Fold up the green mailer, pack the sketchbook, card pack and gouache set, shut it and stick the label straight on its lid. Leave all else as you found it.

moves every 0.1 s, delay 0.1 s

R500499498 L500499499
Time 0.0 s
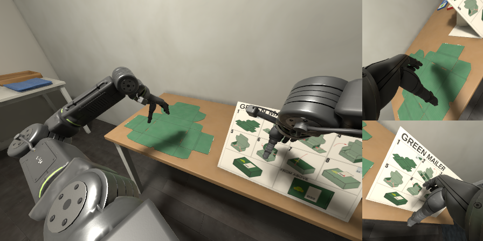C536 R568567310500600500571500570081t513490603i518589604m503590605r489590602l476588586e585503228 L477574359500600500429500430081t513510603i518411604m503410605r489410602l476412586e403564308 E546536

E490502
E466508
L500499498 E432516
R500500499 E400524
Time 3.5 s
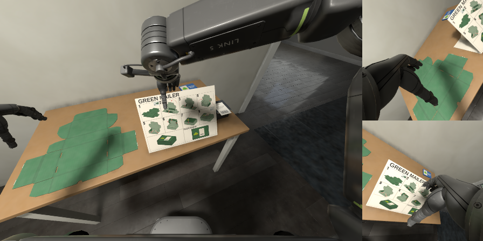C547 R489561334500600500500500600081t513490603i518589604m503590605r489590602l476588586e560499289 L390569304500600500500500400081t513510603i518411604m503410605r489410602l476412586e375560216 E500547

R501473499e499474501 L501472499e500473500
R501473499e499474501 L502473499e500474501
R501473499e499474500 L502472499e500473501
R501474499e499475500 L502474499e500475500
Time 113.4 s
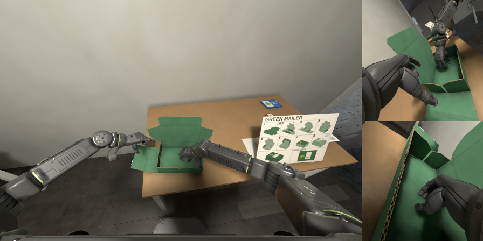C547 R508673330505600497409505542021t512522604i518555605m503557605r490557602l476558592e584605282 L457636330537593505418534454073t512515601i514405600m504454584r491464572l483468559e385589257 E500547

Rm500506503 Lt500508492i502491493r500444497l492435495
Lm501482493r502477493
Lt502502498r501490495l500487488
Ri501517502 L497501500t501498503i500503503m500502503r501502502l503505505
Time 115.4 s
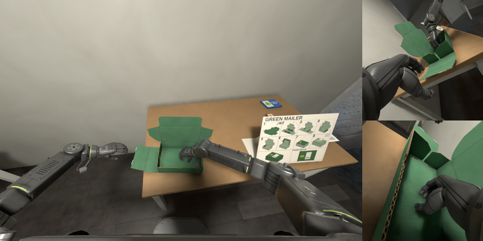C547 R508673330505600498409505542023t512522604i517558605m503557605r490557602l476558592e584605282 L419654327536592515415539463054t513495605i518429605m503429605r490429602l477428591e385592249 E500547

L502539501495500513500t500500499i500498500m500499500
Ri501514502 L505536501495500512500
Rm500504502 L513523501t500501500
L518510500
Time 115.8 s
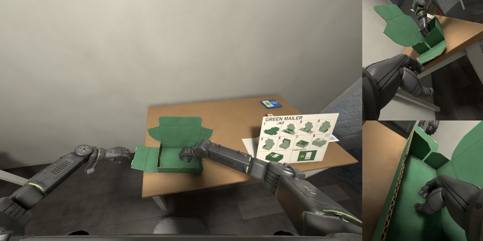C547 R508673330504600497409505542023t512522604i518557606m504557606r490557602l476558592e584605282 L419667327522597509411524462049t513491604i518430605m504430605r490429602l477428591e389596253 E500547

L517500500502500495500
L511495500505501488500
L507494500507502483500
Ri501515501m500504501 L506494500508502482500e510512499
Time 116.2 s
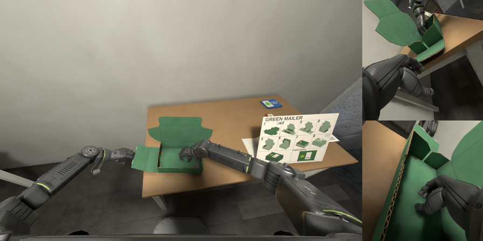C547 R508673330504600497409505542022t512522604i518557606m504557606r490557602l476558592e585605282 L424669327524596510411526462050t513492604i517430605m503430605r490429602l477428591e390598253 E500547

L505493501508502481500e511512501
L506491501508502482500
Rm499503501 L511484500505501488500
R502510498 L518478500503501493500
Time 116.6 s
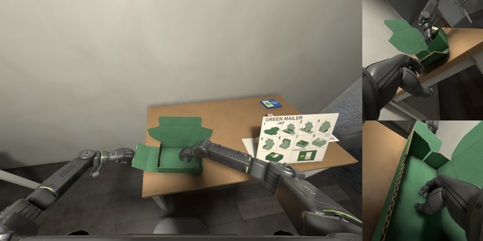C547 R508673330504600497409505542023t512522604i518557605m504557605r490557602l476558592e584605282 L426666328545588518418548468050t513492604i517430605m503429605r490429602l477428591e394603252 E500547

L527478501501504495500
L536482502502508494500
Ri501514501 L542482503502510492500
Rm500502501 L545481503502510492500
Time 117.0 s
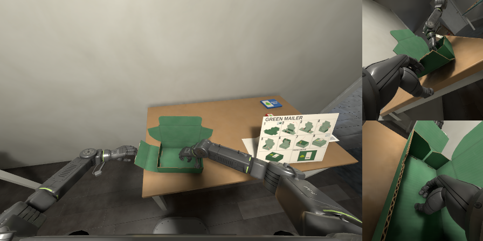C547 R508673330505600497409505542023t512522604i517557605m503558605r490557602l476558592e585605282 L435659328552583518421555473050t513492604i517430605m503430605r490429602l477428591e394603251 E500547

L546481503502509492500e510506511
L548485502502509494500e512506512
Rm500502502 L549489502501509496500e513507514
L549493502500509499500e515507516
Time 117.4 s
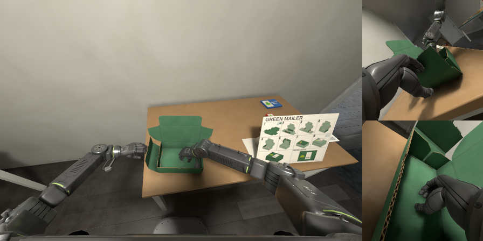C547 R508673330505600497409505542023t512522604i518557605m503557605r490557602l476558592e585605282 L450653329561578514424563483050t513492604i517431605m503429605r490429602l477428591e397605255 E500547

L546498502499509503500e514505518
Ri501513502 L541502502499508508500i501498500
L531505502499507511500
L521507502499506513500
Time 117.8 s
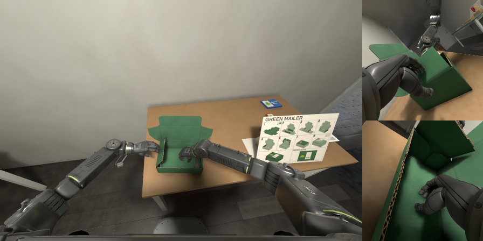C547 R508673330505600498409505542023t512522604i518557605m503557605r490557602l476558592e584605282 L466652329561579507422561491050t513492604i517430605m503429605r490429602l477428591e402607260 E500547

Rm500502502 L515508501500505513500
L512508501500504512500
L508505500500502509500
Rm499501502 Li499501500
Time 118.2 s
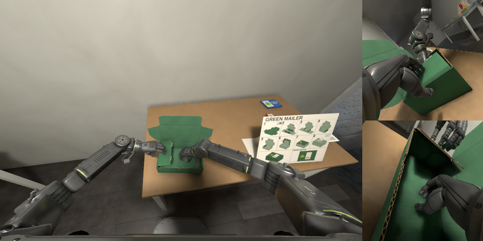C547 R508673330505600498409505542022t512522604i518557605m504557605r490557602l476558592e584605282 L472655329549587503413549496050t513492604i518429605m503430605r490429602l477428591e404606265 E500547

Ri500513502
Lm500498501
hold
Ri501513502 Lt500499500i500501500m500499501r500501500l500501500
L501504501499501504500t500494500i500506500m500506500r500506500l500508500
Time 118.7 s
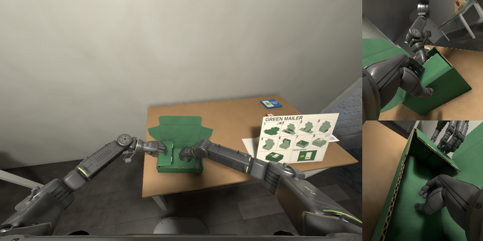C547 R508673330505600498409505542022t512522604i517557605m503557605r490557602l476558592e584605282 L472655329545589502411546496050t513492604i517429605m503430605r490429602l477428591e404605266 E500547

Rm500501502 L501507501499501509500t500488500i500512500m500512500r500512500l500512500
L500510501499501514500t500488500i500512500r500512500l500506500
L499512501500501517500t500497500i500501500m500501500r500504500
L500511501499502517500t500496499i500499500m500498499
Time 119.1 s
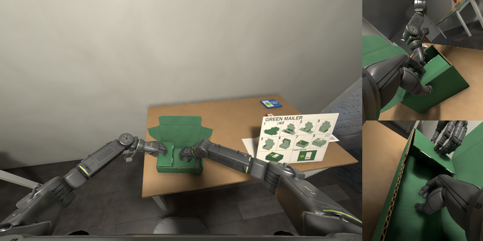C547 R508673330505600498409505542022t512522604i518557605m503557606r490557602l476558592e584605282 L472657330538592501408538497035t513484605i517439605m503436606r490439602l477438591e403604268 E500547

Rm500501501 L501509501498501515500t501492499i500504499m500503499r500499500l500501500
L503506500497501513500l500506500
L503504500497500512500
L503505499497501512500t500495499
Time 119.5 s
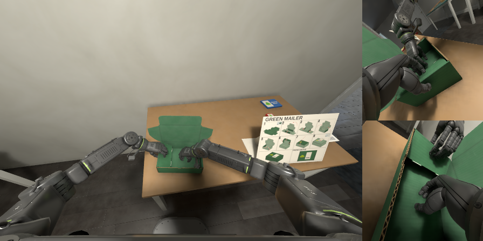C547 R508673330505600498409505542022t512522604i518557605m503557606r490557602l476558592e584605282 L472660330521598499402521498029t513480604i517439605m503437605r490439602l477438592e404602272 E500547

L503506499497500512500l500502500
L503508499497500512500t501494499i500503500m500502500r500501500
L503508499497500512500t501493499i500503500m500502500l500501500e507495513
L503509499497501512500t501491498i500503500m500502500
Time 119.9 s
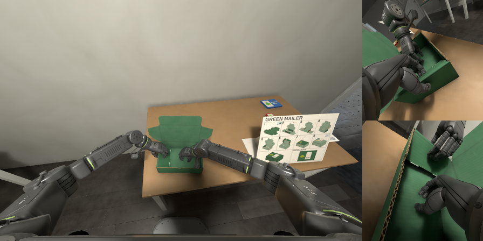C547 R508673330505600498409505542022t512522604i518557605m503557605r490557602l476558592e584605282 L472661329507600495400507497026t512479604i517442605m503439605r490439602l477442592e405600275 E500547

R502510498 L502510499496500512500t501489498i500503500m500502500r500501500l500501500
L502510499496500512500t502488498i500503500m500502500r500501500l500501500
L502510499496500512500t502487497i500504499m500503499l500502500
L502509499497500511500t502486496i500505499m500503499r500501500
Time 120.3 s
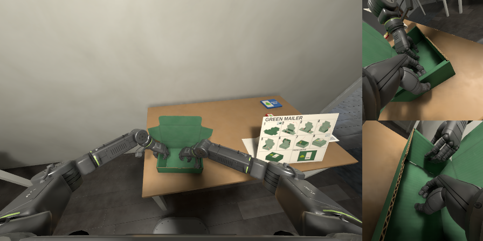C547 R508673330505600498409505542022t512522604i518556605m503557605r490557602l476558592e584605282 L472664329493599491400493497023t512478604i517444605m503441605r490441602l477443592e408599280 E500547

L503510498497500511500t502486496i500505499m500504499r500502500l500502500
Ri501514502 L503510498497499511500t501489497i500502500m500502500r500501500
L502511498496499512500t501491498i500500501m500500501r500501500
L501511498497500510500t501492499i500498501
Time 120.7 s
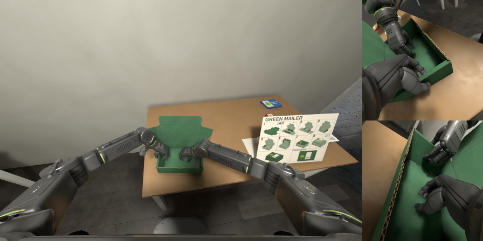C547 R508673330505600498409505542022t512522604i518557605m503557606r490557602l476558592e584605282 L472665329480597488402480497020t512478604i517447604m503444604r490442602l476445592e412598283 E500547

L500509499498500506500t502492499i500498501
Lt502493499
Ri501513501m501500500 Lt502494499i500499501m500502500
hold
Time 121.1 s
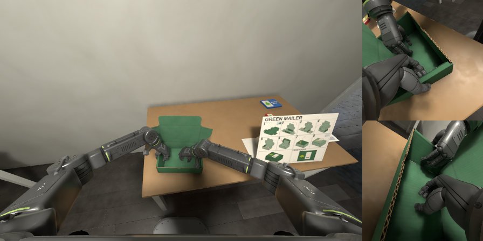C547 R507673330504600498409505542023t512522604i518557606m503557606r490557602l476558592e584605282 L472667329472595486404472498025t512480604i517445605m503441605r490442602l476446592e414598285 E500547

hold
Ri501512501 L498505498t502490498i500502499
Rm499499500 Lt503478494i500507498m500505499
L497505498t504469488i500513496m500508497r500502500
L496505498t504469488
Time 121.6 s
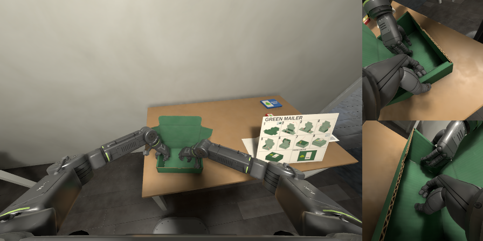C547 R507673330504600497409505542022t512522604i518557605m504557605r490557602l476558592e584605282 L472667329472595486404472498024t513479604i518444605m503441605r490442602l476446592e414598285 E500547

L496505498499500502500t504469488i499513496m500510497r500503499
Lt504469488i499514496r500504499
Ri500512502 L497505498t504469486i499514495m500511496
L497505498
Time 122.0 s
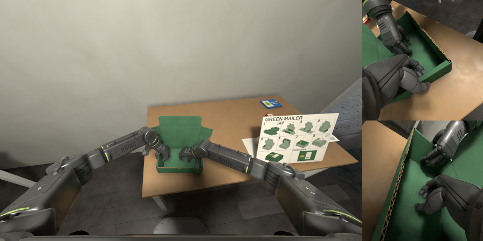C547 R508673330504600497409505542022t512522604i518557605m503556605r490557602l476558592e584605282 L471667329472595486404471498020t512476604i517445605m503441605r489442602l476446592e414598285 E500547

L497505498t505469486i500515495r500504499
Ri501512503 Lt505469485i500515495m501510497l500502500
Rm500501501 L499504498
L500504498500500501500t505471486i499514495m501507499r500502500l500503500
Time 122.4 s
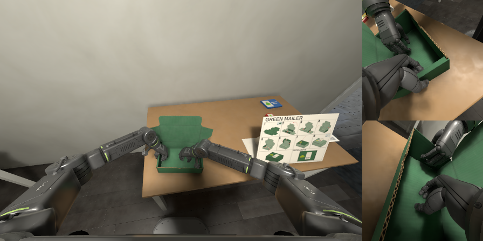C547 R508673330505600497409505542021t512522604i517556605m503556605r490557602l476558592e584605282 L470668329471595486405470498007t513469602i518450604m503448603r489446601l476447592e414598285 E500547

Lt505472486i499513495
Li499514494m500506498r500502500l501502500
L501504498i500515494
Ri501513501 L501504498499500500500m500507497r500502500
hold
